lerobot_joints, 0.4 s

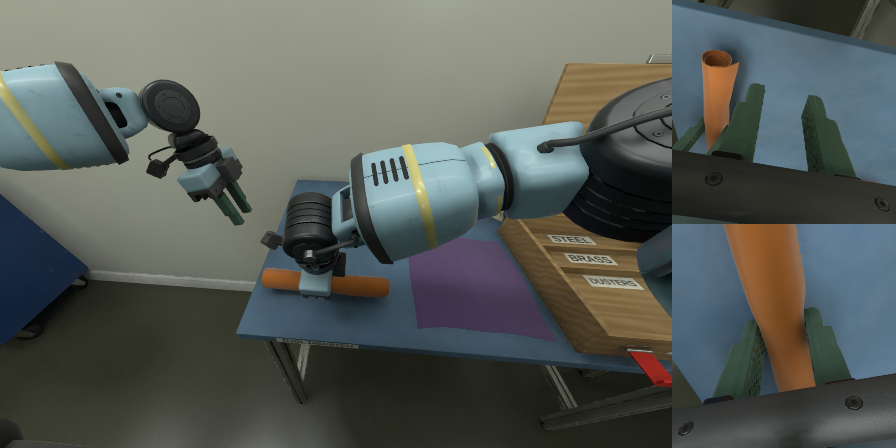R joints 138 0 -113 97 -88 68 6, 470 56 49, 25 -1 -97, 97 -1 25, 30. L joints 142 46 -109 90 117 -78 -51, 553 238 153, 0 -26 -97, 100 -1 0, 30. Torso joints 381. Base. Head 5 42. Camera 207 8 450, 74 7 -67, 9 -100 0
{"right_j1.pos": 137.5, "right_j2.pos": 0.2, "right_j3.pos": -112.9, "right_j4.pos": 97.4, "right_j5.pos": -88.3, "right_j6.pos": 67.6, "right_j7.pos": 6.4, "right_grip.pos": 28, "left_j1.pos": 141.6, "left_j2.pos": 46.3, "left_j3.pos": -109.2, "left_j4.pos": 90.5, "left_j5.pos": 117.2, "left_j6.pos": -77.9, "left_j7.pos": -51.1, "left_grip.pos": 27, "t1.pos": 381.1, "forward.pos": 0.0, "left.pos": 0.0, "turn_left.pos": 0.0, "pan.pos": 5.1, "tilt.pos": 41.9}

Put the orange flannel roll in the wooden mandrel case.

{"right_j1.pos": 137.9, "right_j2.pos": 0.9, "right_j3.pos": -112.2, "right_j4.pos": 95.4, "right_j5.pos": -85.0, "right_j6.pos": 68.1, "right_j7.pos": 2.6, "right_grip.pos": 19, "left_j1.pos": 141.5, "left_j2.pos": 46.3, "left_j3.pos": -109.3, "left_j4.pos": 90.6, "left_j5.pos": 117.2, "left_j6.pos": -77.8, "left_j7.pos": -51.0, "left_grip.pos": 27, "t1.pos": 381.6, "forward.pos": -0.1, "left.pos": 0.0, "turn_left.pos": 0.0, "pan.pos": 4.9, "tilt.pos": 41.9}
